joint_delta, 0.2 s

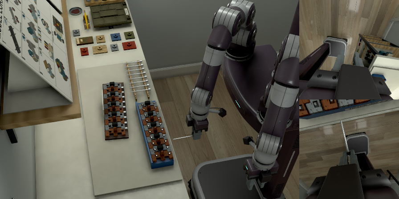R joints -49 29 29 92 -2 30 50, 324 107 53, 1 -1 -100, 0 -100 1, 11. L joints 55 3 25 122 0 31 34, 221 419 144, 0 -1 -100, 100 -1 0, 30. Torso joints 727. Base. Camera 721 1076 1331, -15 -68 -72, -98 21 0

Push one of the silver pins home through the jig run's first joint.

R463559468424511544527489 L500499500501501501499500 B500500500
